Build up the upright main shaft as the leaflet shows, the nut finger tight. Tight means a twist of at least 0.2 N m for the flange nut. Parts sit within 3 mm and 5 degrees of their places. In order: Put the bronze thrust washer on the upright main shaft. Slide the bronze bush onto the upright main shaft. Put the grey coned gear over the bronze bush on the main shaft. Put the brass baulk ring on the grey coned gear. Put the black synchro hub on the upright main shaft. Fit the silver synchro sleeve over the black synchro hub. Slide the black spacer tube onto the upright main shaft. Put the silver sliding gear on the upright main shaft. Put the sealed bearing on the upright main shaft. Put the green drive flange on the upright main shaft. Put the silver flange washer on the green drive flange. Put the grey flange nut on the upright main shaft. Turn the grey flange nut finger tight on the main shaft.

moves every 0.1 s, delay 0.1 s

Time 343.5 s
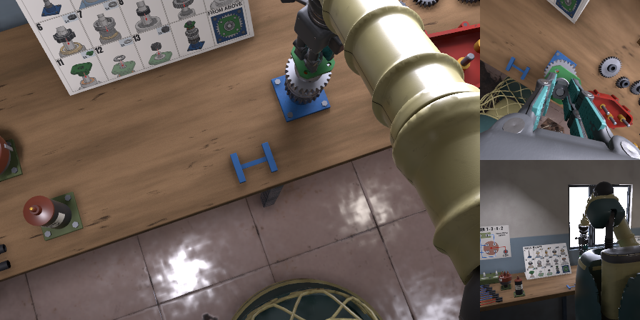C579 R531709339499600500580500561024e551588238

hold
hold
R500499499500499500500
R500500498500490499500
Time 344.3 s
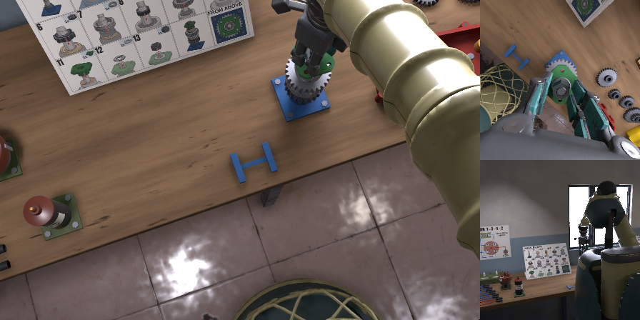C579 R530709338500600500556500583038e558587241

R500500500500448501500
R499500500500448500500e546501523
R499500500500447500500
R500500500499447501500
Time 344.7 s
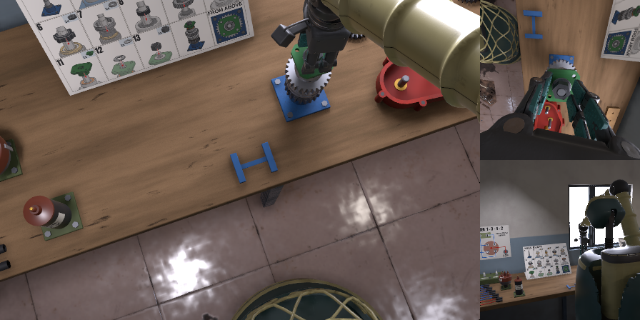C579 R531710338500600500480500598038e579585251

R500499500499448501500e546509526
R500500500500448500500
R500500500500448500500e542515526
R499500500500447500500
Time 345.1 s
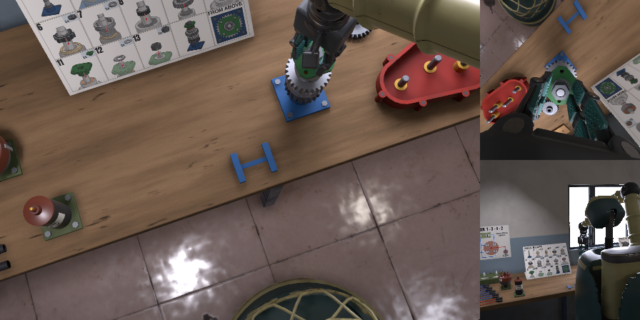C579 R531710338500600500415500553038e599589261

R500500500499448500500
R499500499499448500500e537522526
R499500500500448501500
R500500501500448501500
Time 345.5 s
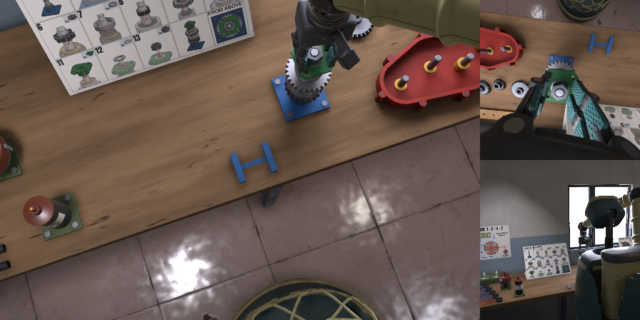C579 R531709338501600500403501475038e616597273

R500500500499448500500e529526524
R499500499499448500500
R500500500500447500500e524526521
R500500500500447500500
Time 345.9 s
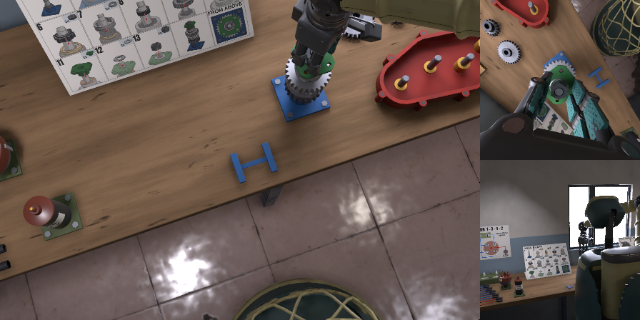C579 R531709338500600500450500413038e628608283

R499500500500448500500e519526519
R499501500500448500500
R500501500499447500500
R500500499499447500500e513524516
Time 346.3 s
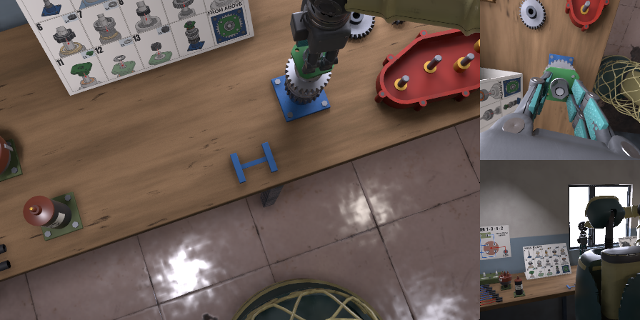C579 R531710338500600500528500404038e637619291

R499500499500449500500
R500500500500458500500e509518511
R500500500500469500500
R499500500500483500500
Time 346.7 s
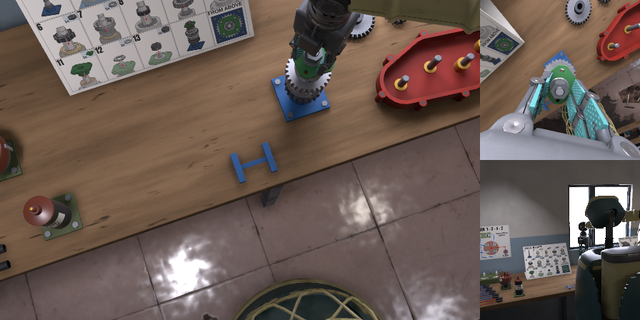C579 R531709338500600500586500448038e642628297

R499500499
hold
R500499500500500500461
R500500500
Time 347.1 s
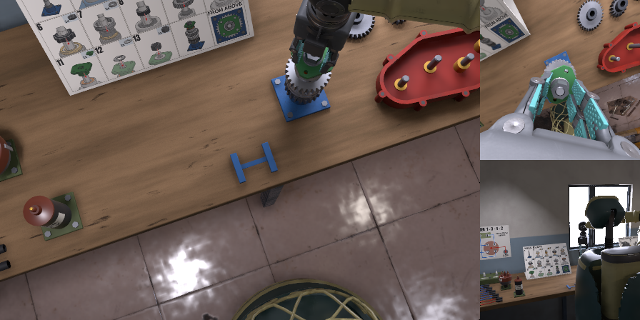C579 R531709338500600500592500462038e642630298

hold
hold
R500500499500502500500
R500500499500511500500
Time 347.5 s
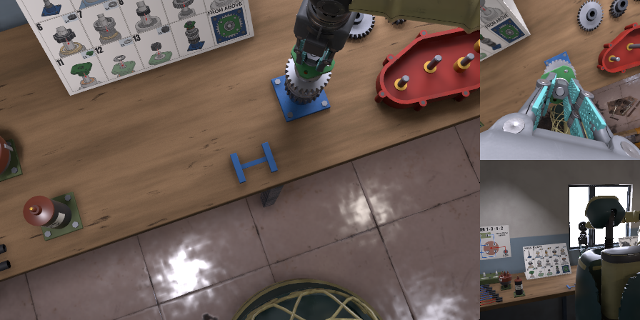C579 R531709338500600500593500462024e642630298

R500500499500522500500
R500500499500535500500e494488493
R500500499500547500500
R500500499500552500500e489479487
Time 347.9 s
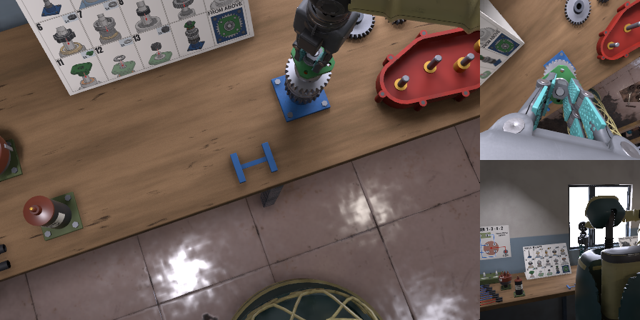C579 R531709338500600500576500435024e641626296

R500500499500553500500
R500500499500553500500e485477484
R500501499500553499500
R500501499500554499500e480475481
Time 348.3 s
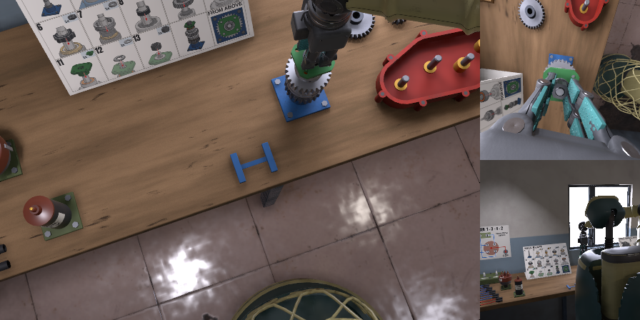C579 R531709338499600500507500400024e635617289

R500501498500554499500
R500501498500553499500e476474479
R500501498500553499500
R500501498500553499500e470474477
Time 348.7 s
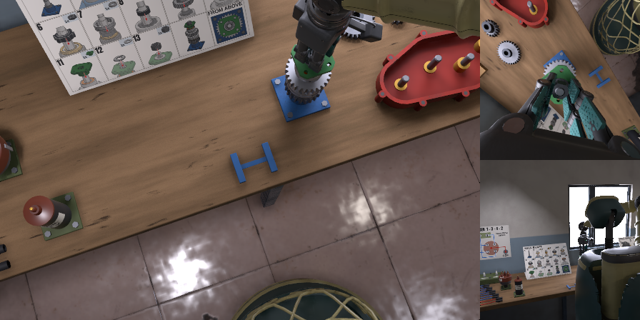C579 R531709339499600500433500426024e626606281

R500501498500553499500
R500501498500553499500e464477475
R500501498500553499500
R500501498500553499500e459481474
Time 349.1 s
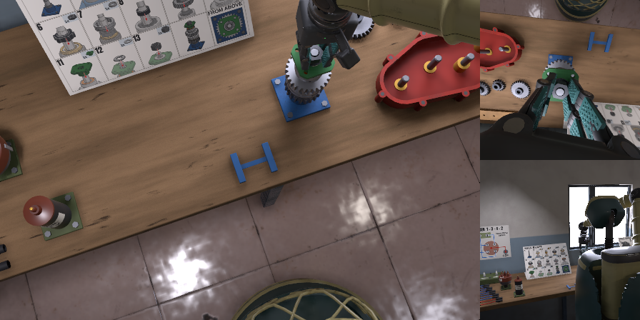C579 R531709339499600500400499497024e613595270

R500501498500554498500
R500501498499553498500e455485474
R500501498499553499500
R500501498499554499500e453491475
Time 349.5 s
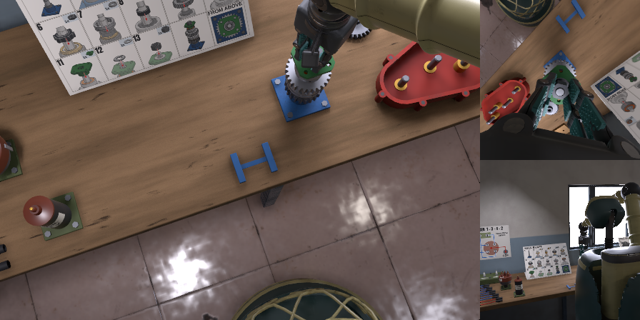C579 R531709339499600500429499570024e596588259

R500501498500554498500
R500501498499553498500e450497476
R500501498499553498500
R501501498499553499500e450503478
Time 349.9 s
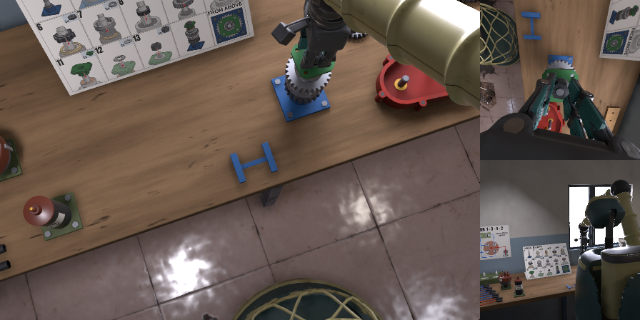C579 R531710339499600500501500600024e576585249

R501501497500552498500e452506480
R501501498499543498500
R500500498499532499500
R500500498500518499500
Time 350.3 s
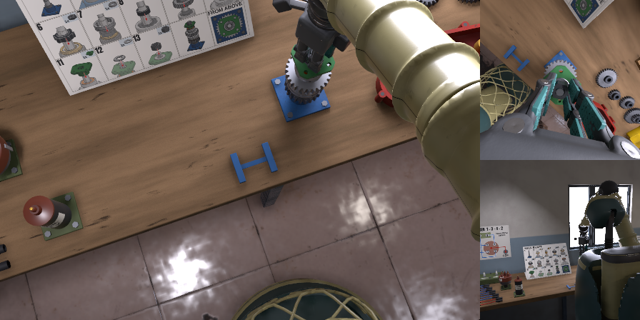C579 R531710339499600500568500573024e557587241

hold
hold
R500499499500500500500
hold
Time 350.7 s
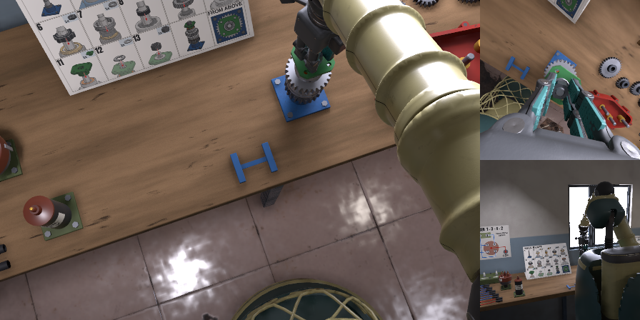C579 R531710339499600500579500561024e553588239

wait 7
R500500500500500500515
hold
hold
hold
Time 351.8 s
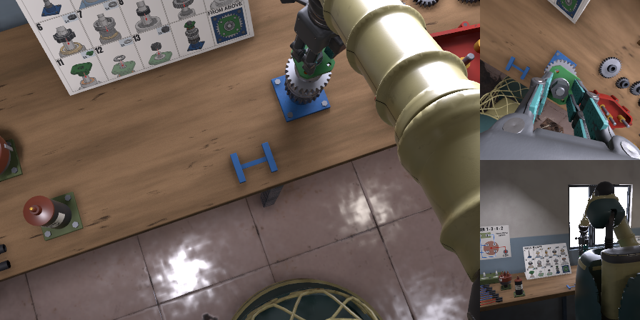C579 R531710339499600500579500561039e553588239

R500500499500495499500
R500500498500485499500
R500500498500471500500
R501500499499459500500
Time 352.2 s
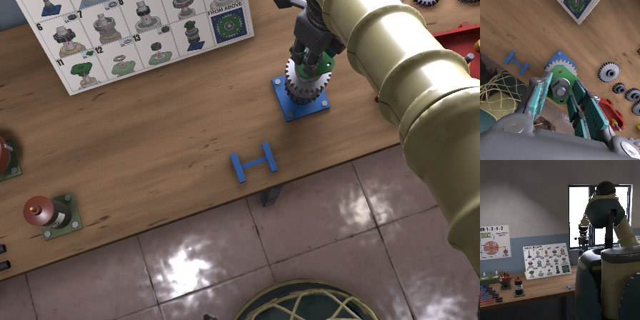C579 R530710338500600500568500573039e554587239

R501500500499453500500e545494520
R499500500500451501500
R500500500500450501500
R500500500500450500500e544502522
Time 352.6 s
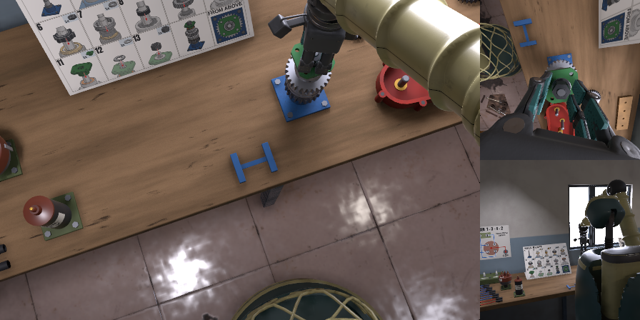C579 R531710338500600500503500600039e572585247

R499500500500451500500
R500500500499451501500
R500499500499451500500e544510525
R500500500500450500500
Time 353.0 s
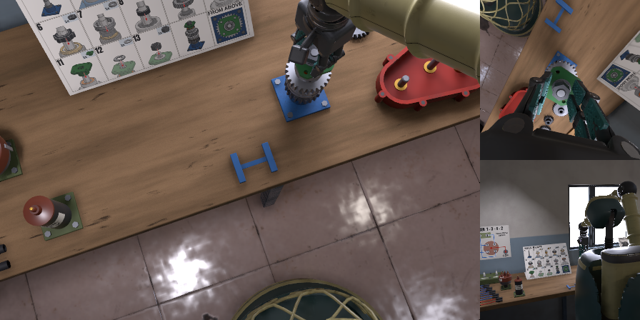C579 R531710338500600500433500574039e591587257

R500500500500450501500
R499500500500451501500e538517525
R499500500500451500500
R500500500499451500500e533521524
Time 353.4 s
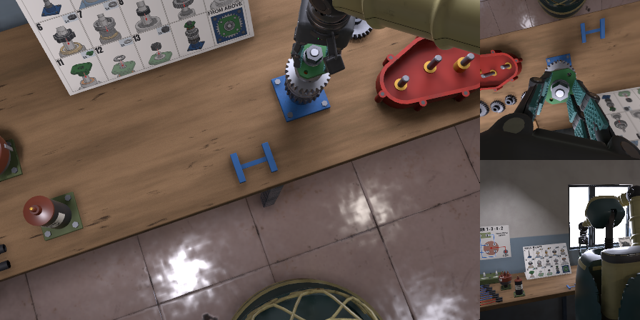C579 R531710338500600501400500507039e609593268

R500500499499451500500
R500500500500450500500e530524524
R499500500500450500500
R499500500500451500500
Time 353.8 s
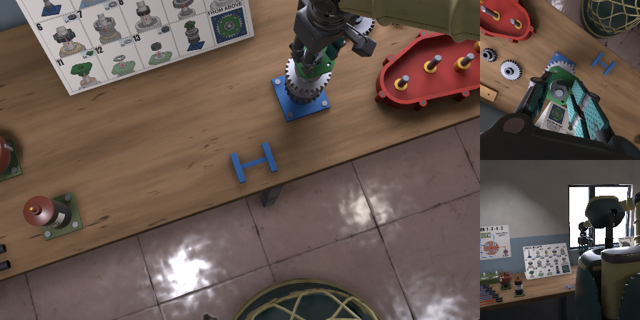C579 R531710338500600500423500436039e623602278

R499500500499451500500e523525521
R500500499499451500500
R500501500500456500500
R500500500500466500500e513517512
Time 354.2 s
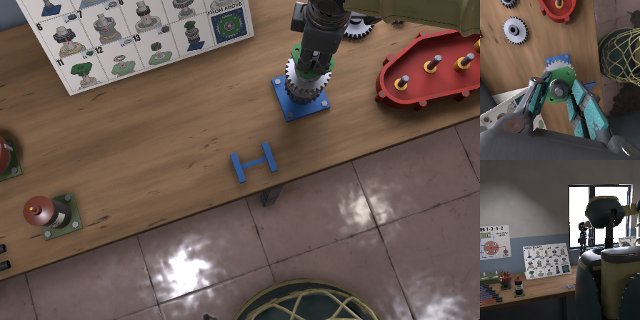C579 R531710338500600500487500401039e632613287

R499499499500479500500
R500500500500491500500
hold
hold
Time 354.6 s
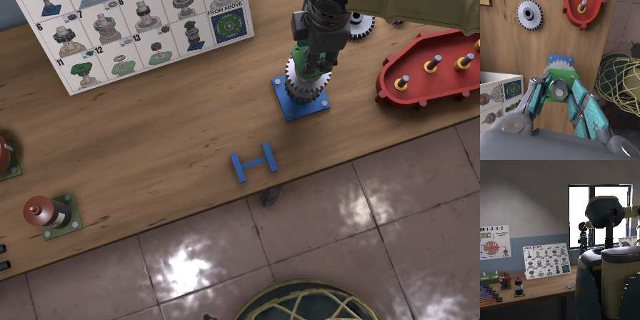C579 R531710338500600500514500401039e636618290

R499500500500501500461
hold
hold
hold
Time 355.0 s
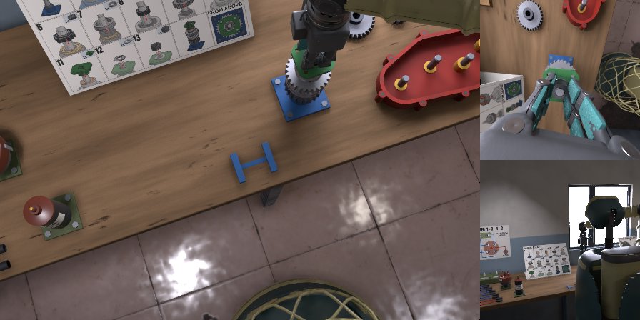C579 R531710338500600500513500401025e636618290

R500500499500501500500
R500500499500510500500
R500500499500522500500
R500500499500535500500e490485489
R500500499500545500500
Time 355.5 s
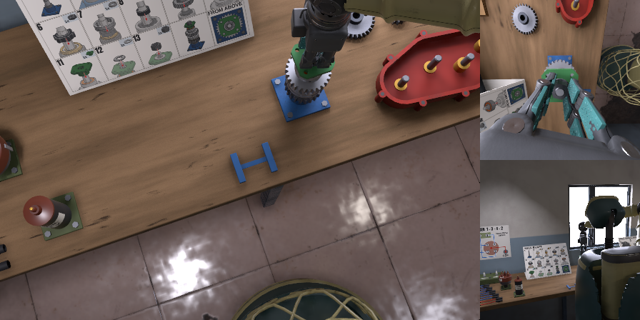C579 R531710338500600500497500400024e634615288

R500500498500549500500
R500500498500549500500e478477481
R500500498500550499500
R500500498500550499500e473477479
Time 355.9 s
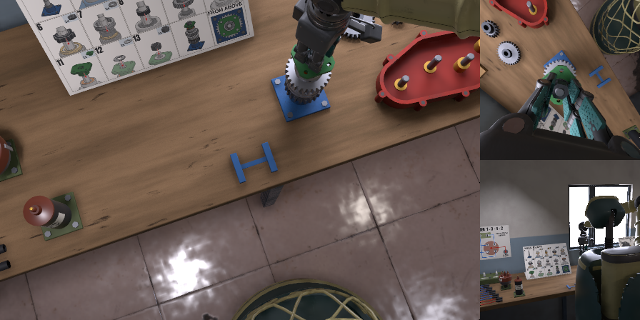C579 R531710338499600500433500426024e627606281

R500500498500550499500
R500500498500550499500
R500500498500550499500e466479476
R500500498500550499500
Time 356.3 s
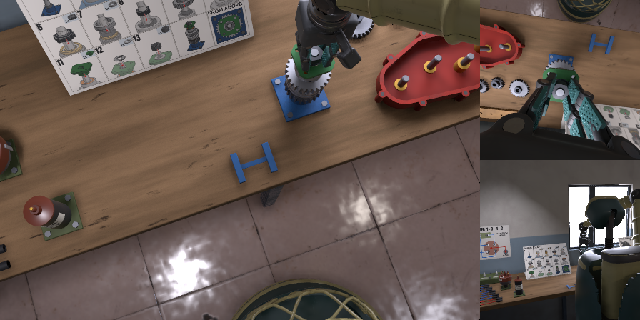C579 R531710339499600500400499493024e614596271

R500500498500550499500
R500500498500550499500e460485476
R500500498499550499500
R500500498499550499500
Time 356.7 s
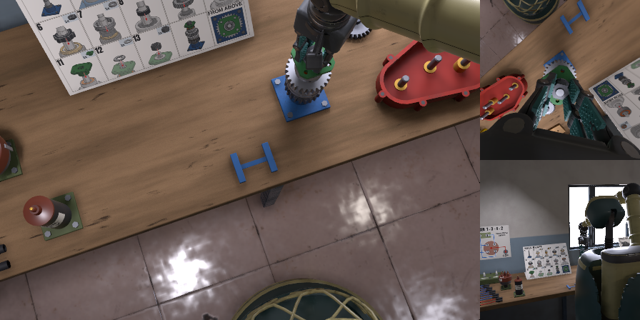C579 R531710339499600501423499563024e599589261

R500500498500550498500e455492476
R500500498500548498500
R500500498499542499500
R500500498499535499500
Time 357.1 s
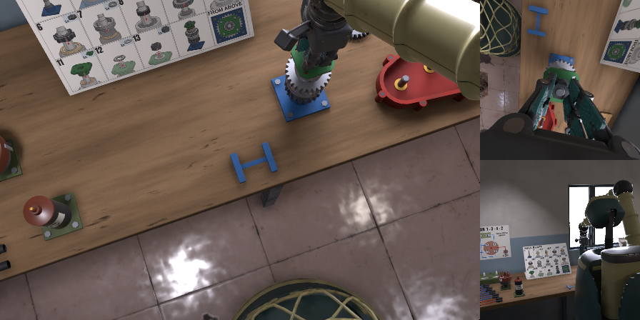C579 R531710339499600501486499599024e581585251

R501500498499528499500
R501500498499523499500
R501500498499521499500e481502491
R500500498499520499500
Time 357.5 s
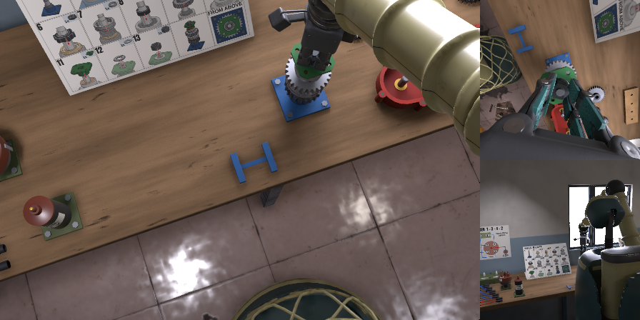C579 R531710339499600501529500596024e569585246

R500500498499517499500
R500500498500514499500
R501500498500509499500
hold
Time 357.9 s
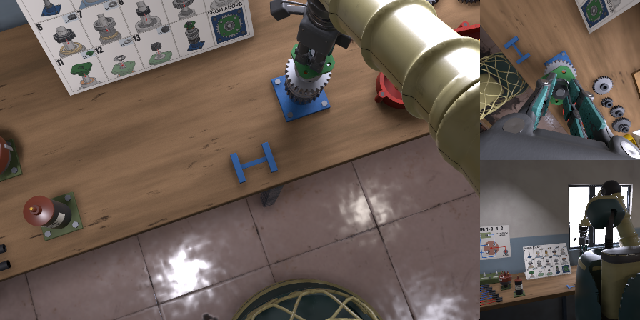C579 R531710339500600501551500586024e562586243

R501500498499503500500
hold
R500499499500500500500
hold
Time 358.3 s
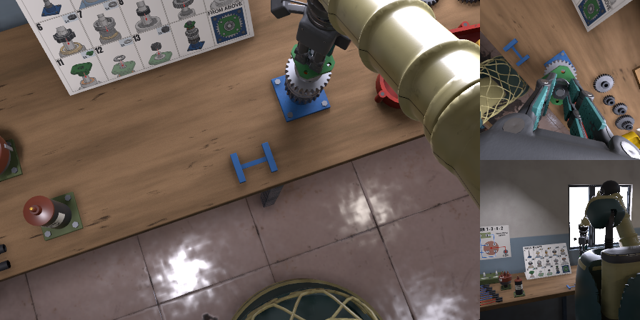C579 R531710339500600501553500585024e561586242

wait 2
R500500498499501500525
R501499498
R501495499499501500500
R500490499
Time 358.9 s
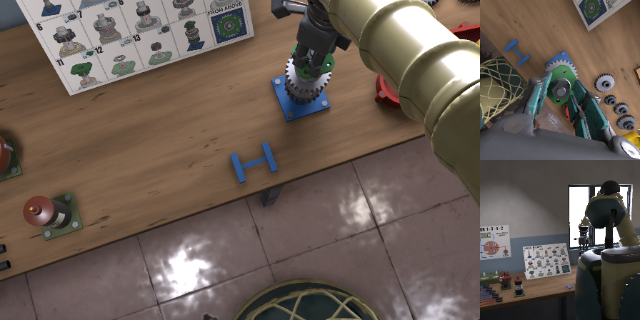C579 R531710338500600500554500584049e561586242

R499480500
R499470500
R500460500
R500456500e508493483
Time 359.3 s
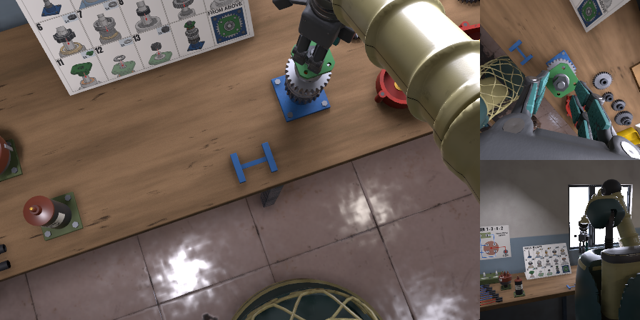C579 R531701338500600499554501584050e562585238

R500459501e509494486
R500467500e506495490
R500477501e504497493
R500486500e502499496
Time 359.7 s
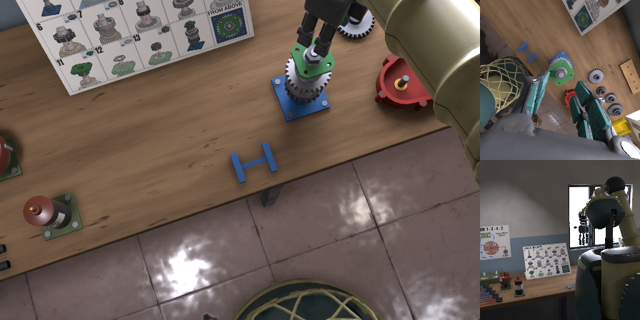C579 R531684338499600500554501584050e566582232

R500494500e501500498
R500498500e500499500
Re500499500
hold
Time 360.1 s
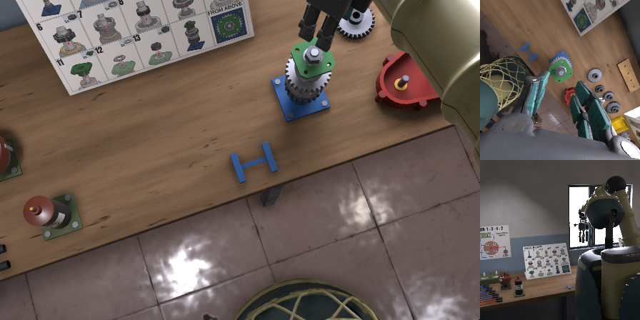C579 R531680338500600499554501584050e566581231

hold
hold
hold
hold
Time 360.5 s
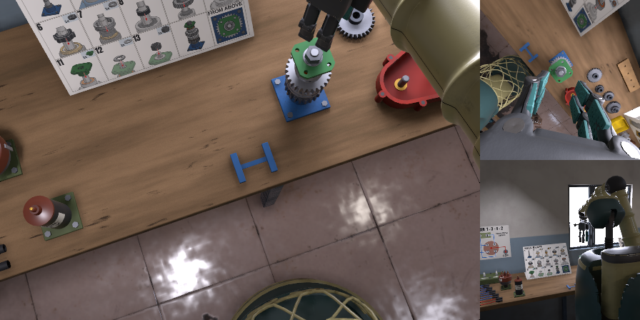C579 R531680338500600499554501584050e566581231

hold
hold
hold
hold
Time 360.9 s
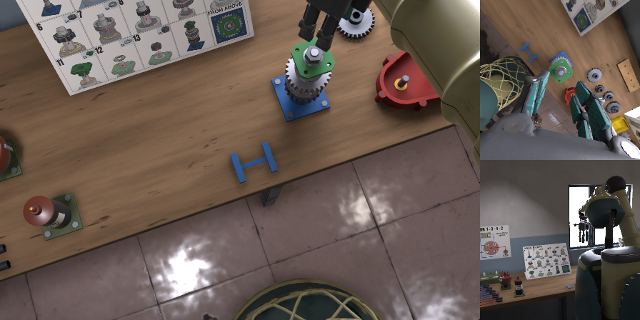C579 R531680338500600499554501584050e566581231

done
